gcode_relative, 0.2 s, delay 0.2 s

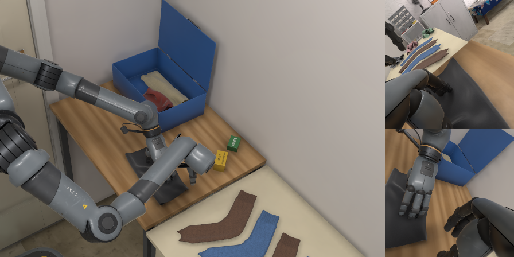R 610 -248 925, 0 -1 -100, 58 81 -1, 34, tips 17 21 124, 26 72 125, 6 72 124, -15 72 121. L 561 -92 816, -1 -3 -100, 0 100 -3, 95, tips 17 11 122, 28 -98 126, 6 -104 125, -18 -102 121. Base. Camera -67 -1134 2242, 42 57 -70, 84 -54 7

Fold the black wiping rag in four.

T1 G91 G1 X0.0 Y0.0 Z0.0 A0.0 B0.0 C0.0 S34.3
T2 G91 G1 X-0.5 Y-2.1 Z0.0 A0.0 B0.0 C0.0 S82.0
T2 M100 (thumb) -0.2 -5.0 0.3
T2 M100 (middle) 0.0 2.9 0.0
T2 M100 (ring) 0.3 3.3 0.0
